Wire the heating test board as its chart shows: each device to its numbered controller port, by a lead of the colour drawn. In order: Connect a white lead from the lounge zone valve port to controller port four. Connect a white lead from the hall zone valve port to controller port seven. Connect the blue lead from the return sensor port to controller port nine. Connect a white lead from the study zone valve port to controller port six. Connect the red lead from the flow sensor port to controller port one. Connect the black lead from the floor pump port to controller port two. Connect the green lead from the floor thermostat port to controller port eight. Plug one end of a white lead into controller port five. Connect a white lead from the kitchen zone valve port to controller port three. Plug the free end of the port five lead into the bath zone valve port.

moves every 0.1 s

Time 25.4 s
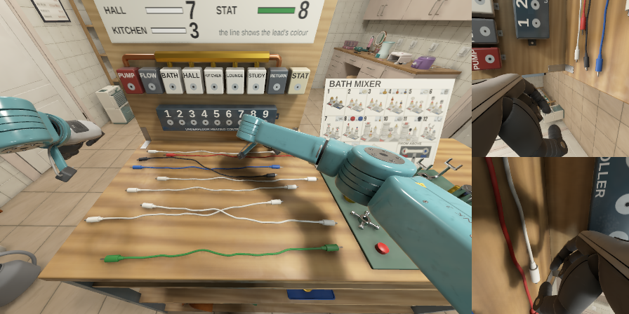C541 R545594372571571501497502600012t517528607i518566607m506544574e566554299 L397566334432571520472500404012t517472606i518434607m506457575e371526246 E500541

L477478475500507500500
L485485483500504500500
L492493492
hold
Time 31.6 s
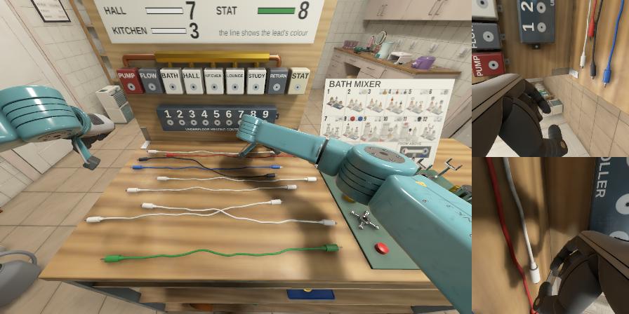C541 R545595372571571501497502600012t517528607i518566607m506544574e566553299 L404564337431571515478500402012t517472606i518434607m506457575e376533260 E500541

L495500496
L488500490e492498484
L478500481501501500500e486495469
L470501473e482500457
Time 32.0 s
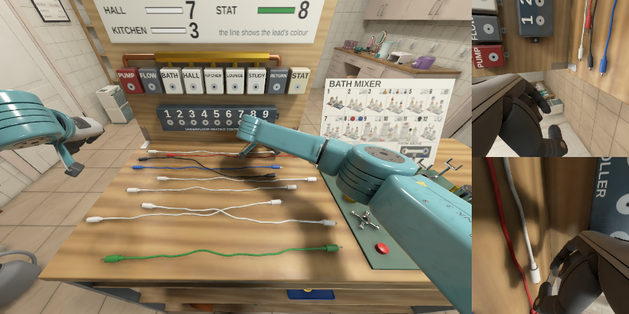C541 R545595372571571501497503600012t517528607i518566607m506544574e566553299 L397564332431570516478500403012t517472606i518434607m506457575e373531253 E500541

L464501468500501500500e483510450
L463502467
L463502468500501500500
L466502471500501500500
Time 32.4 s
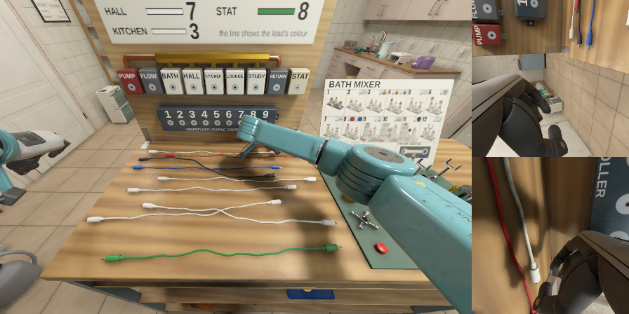C541 R545595372571571501497502600012t517528607i518566607m506544574e566553299 L382565319431571517476501403012t517472606i518434607m506457575e368538232 E500541

L474500478
L483500485
L492500493
hold
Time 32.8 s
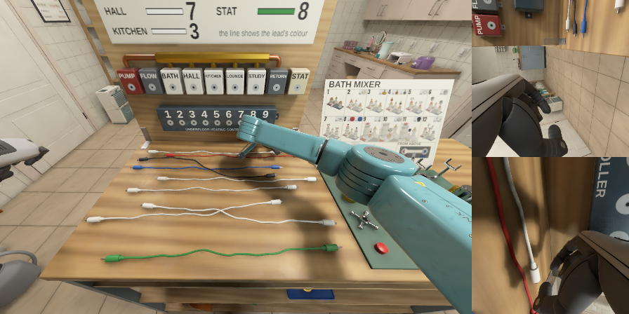C541 R545595372571571501497502600012t517528607i518566607m506544574e566553299 L376565313431571518476501403012t517472606i518434607m506457575e367544221 E500541

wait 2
L500500500
L499500500
L498500499
L498500499
hold
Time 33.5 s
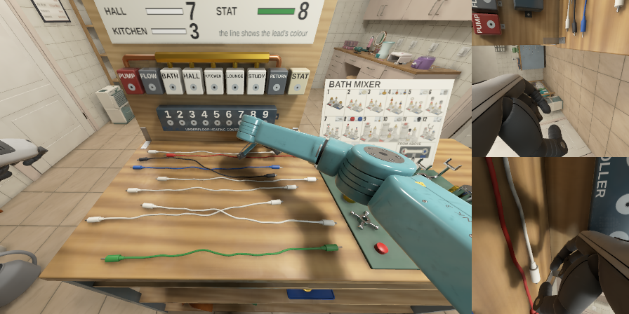C541 R545595372571571501497502600012t517528607i518566607m506544574e566553299 L376565313431570517476500403012t517472606i518434607m506457575e367544221 E500541

hold
Le501506501
hold
Le501510502
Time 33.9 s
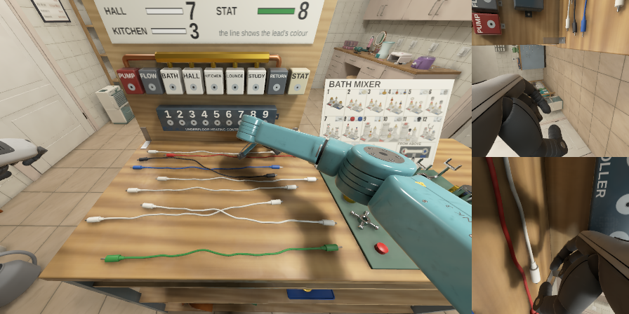C541 R545595372571571501497502600012t517528607i518566607m506544574e566553299 L376565313431570518476501403012t517472606i518434607m506457575e368546221 E500541

Le501511503
Le501512503
Le501512503
Le501513503
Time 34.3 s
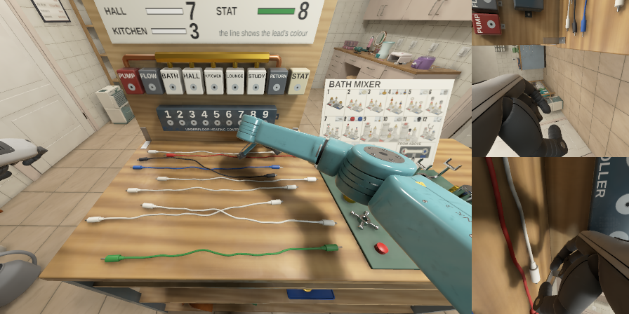C541 R545595372571571501497502600012t517528607i518566607m506544574e566553299 L376565313431571518476501403012t517472606i518434607m506457575e368550222 E500541

L499500500e502515504
Le503516506
Le504518507
Le505520508
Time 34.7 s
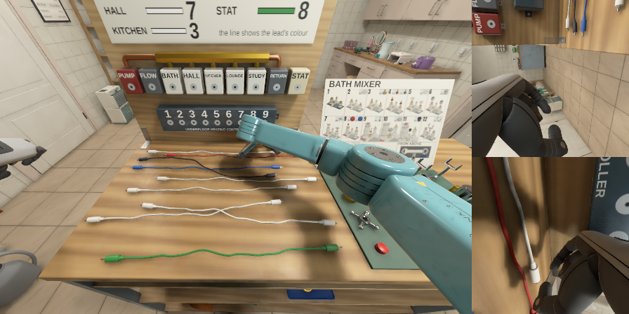C541 R545595372571571501497502600012t517528607i518566607m506544574e566553299 L375565313431571518476501403012t517472606i518434607m506457575e369557224 E500541

Le506522509
Le507523511
Le509526513
Le511527515
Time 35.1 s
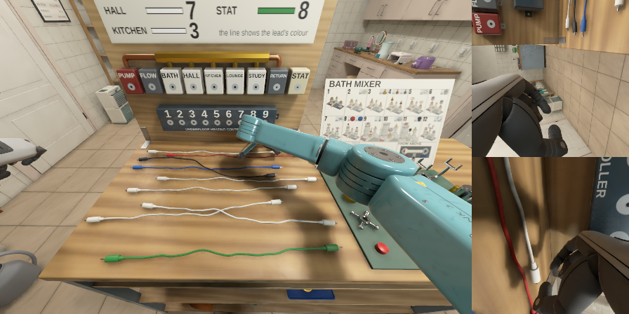C541 R545595372571571501497503600012t517528607i518566607m506544574e566553299 L375564313431571518476501403012t517472606i518434607m506457575e372567229 E500541

hold
Le504507504
L500500499
hold
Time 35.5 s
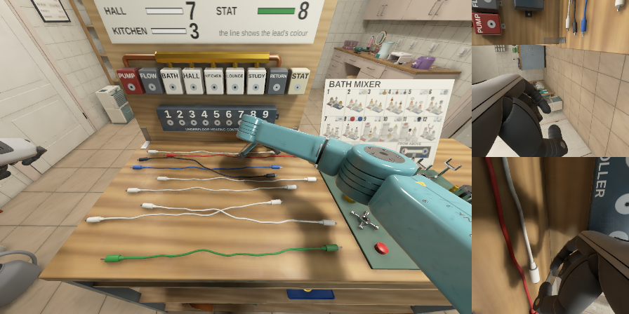C541 R545595372571571501497502600012t517528607i518566607m506544574e566553299 L375565313431571518476501403012t517472606i518434607m506457575e375572232 E500541

hold
hold
L505503507
L511507515500498500500
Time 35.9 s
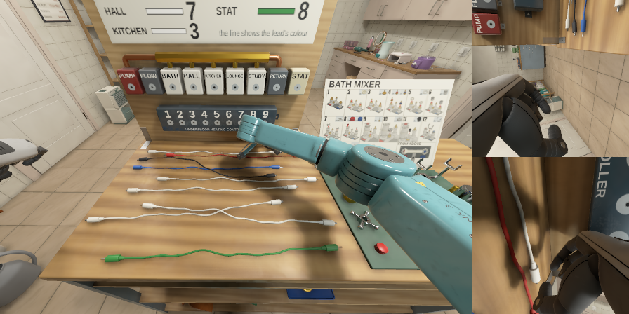C541 R545595372571571501497502600012t517528607i518566607m506544574e566553300 L376565314431571518476501403012t517472606i518434607m506457575e374571232 E500541

L518513526499497500500e498488524
L524517533499496500500e508501539
L528519540500495500500e519514550
L532520543500495500500
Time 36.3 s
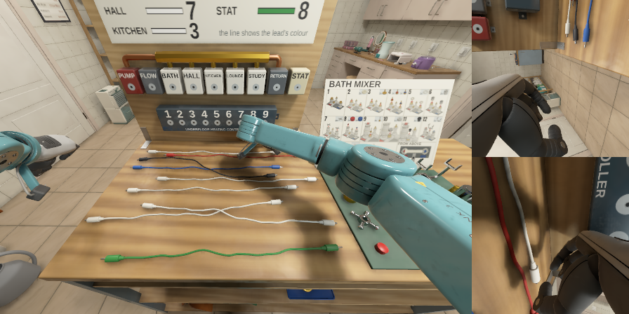C541 R545595372571571501497502600012t517528607i518566607m506544574e566553299 L385571327430571512482499402012t517472606i518434607m506457575e377570247 E500541

L534521544499495500500
L535521544499495500500
L537520543500495500500
L539518542500496500500
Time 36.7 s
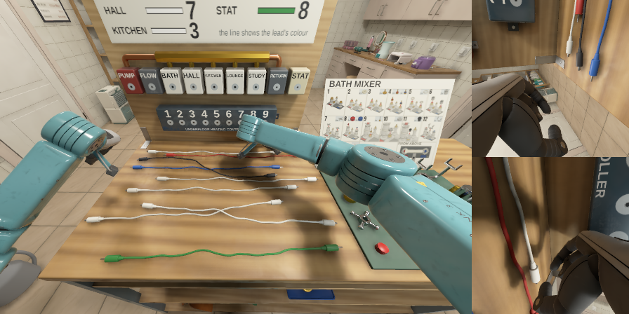C541 R545595372571571501497502600012t517528607i518566607m506544574e566553299 L400580345430571506490498401012t517472606i518434607m506457575e393577267 E500541

L539517541500496500500
L538517540499495500500
L531519538499496500500
L522521536500497500500
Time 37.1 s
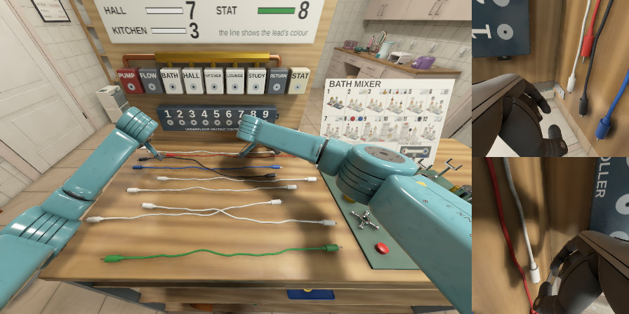C541 R545595372571571501497502600012t517528607i518566607m506544574e566553299 L415586361429570499497496400012t517472606i518434607m506457575e410577282 E500541

L511520528500498499500
L504516518500499499500
L500510509
hold
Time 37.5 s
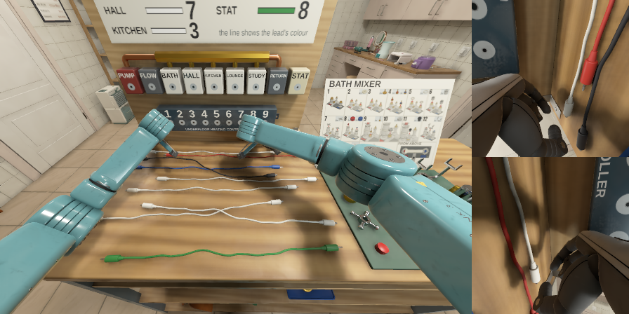C541 R545595372571571501497502600012t517528607i518566607m506544574e566553299 L418592370429571497500496400012t517472606i518434607m506457575e418576286 E500541

hold
hold
hold
L500500500
Le494492502
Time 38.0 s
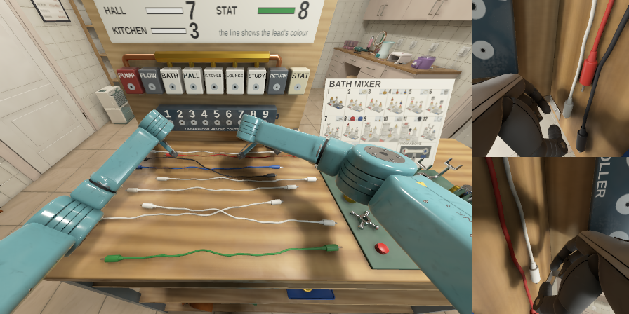C541 R545595372571571501497502600012t517528607i518566607m506544574e566553299 L418592370430571498499497400012t517472606i518434607m506457575e418577286 E500541

Le486483503
L500500500e483478504
Le484477504
Le486476504
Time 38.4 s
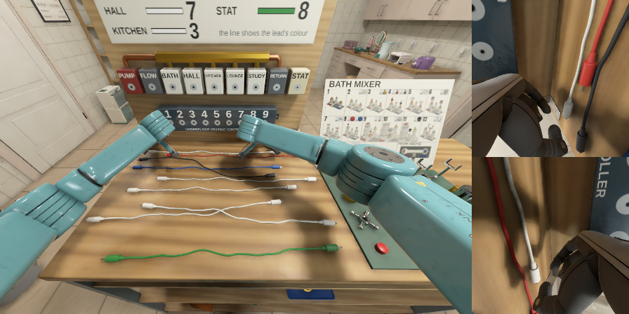C541 R545595372571571501497502600012t517528607i518566607m506544574e566553299 L418593370429571498499496400012t517472606i518434607m506457575e412569288 E500541

Le487475504
Le489475504
Le491475504
Le494475504
